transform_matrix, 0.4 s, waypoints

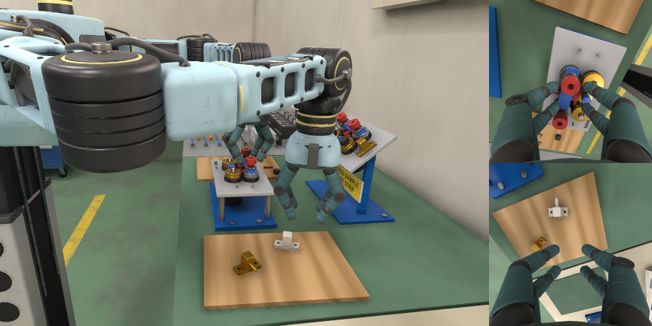R 496 -290 136, 1 1 -100, 94 -35 0, 31, tips 19 -23 131, 19 24 131, -19 23 131, -19 -23 131. L 441 -21 140, 0 0 -100, -97 -24 0, 34, tips 19 25 131, 19 -25 131, -19 -25 131, -19 25 131. Base. Camera 308 -759 392, 16 93 -34, 99 -16 3
right matrix: 0.352 0.936 0.007 0.496 0.936 -0.352 0.007 -0.290 0.009 0.004 -1.000 0.136; gripper: 0.031; thumb: 0.019 -0.023 0.131; index: 0.019 0.024 0.131; middle: -0.019 0.023 0.131; ring: -0.019 -0.023 0.131
left matrix: 0.239 -0.971 -0.002 0.441 -0.971 -0.239 -0.001 -0.021 0.000 0.002 -1.000 0.140; gripper: 0.034; thumb: 0.019 0.025 0.131; index: 0.019 -0.025 0.131; middle: -0.019 -0.025 0.131; ring: -0.019 0.025 0.131
base: 0.000 0.000 0.000

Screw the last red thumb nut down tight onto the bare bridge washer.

right matrix: 0.352 0.936 0.007 0.496 0.936 -0.352 0.006 -0.290 0.008 0.004 -1.000 0.136; thumb: 0.018 -0.024 0.131; index: 0.019 0.024 0.132
left matrix: 0.943 -0.334 -0.004 0.428 -0.334 -0.943 -0.001 -0.033 -0.003 0.002 -1.000 0.140; gripper: 0.024; thumb: 0.019 0.020 0.130; index: 0.019 -0.017 0.130; middle: -0.019 -0.017 0.130; ring: -0.019 0.018 0.130
